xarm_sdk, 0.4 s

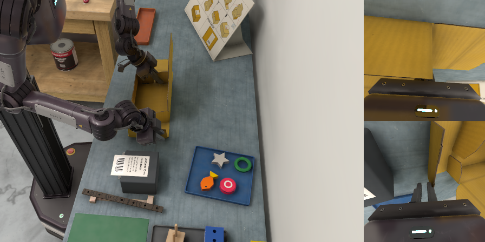R 410 -220 67, 45 25 -86, 2 96 29, 13. L 423 104 21, 59 -6 -81, 11 99 0, 3. Base. Camera 405 -956 1020, 7 64 -77, 100 -8 2
right.set_servo_cartesian([409.9, -219.8, 67.4, 161.1, 25.1, 170.2])
right.set_gripper_position(104)
left.set_servo_cartesian([423.1, 103.6, 21.5, 180.0, 36.1, 173.9])
left.set_gripper_position(21)
base.move(0.0, 0.0, 0.0)

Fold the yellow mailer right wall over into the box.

right.set_servo_cartesian([390.3, -171.6, 103.0, 157.7, 29.9, 168.1])
right.set_gripper_position(108)
left.set_servo_cartesian([422.6, 104.5, 13.9, 179.7, 36.6, 174.1])
left.set_gripper_position(0)
base.move(0.1, 0.0, 0.0)
